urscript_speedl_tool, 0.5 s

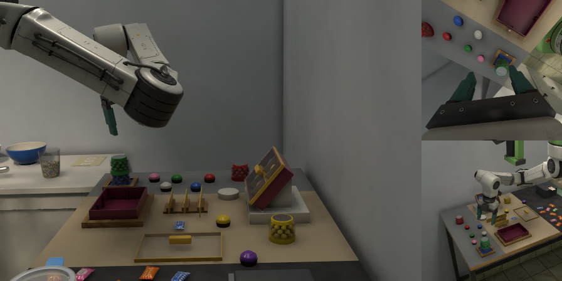R -227 225 1195, 10 98 15, -79 17 -58, 74. Base. Camera 403, -1 22 97, 100 3 0

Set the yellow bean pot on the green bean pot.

speedl(in_tool([0.185, -0.038, -0.030, 0.57, 0.10, -0.35]), a=5)
rq_move(55)
set_base([0.000, 0.000, 0.000])
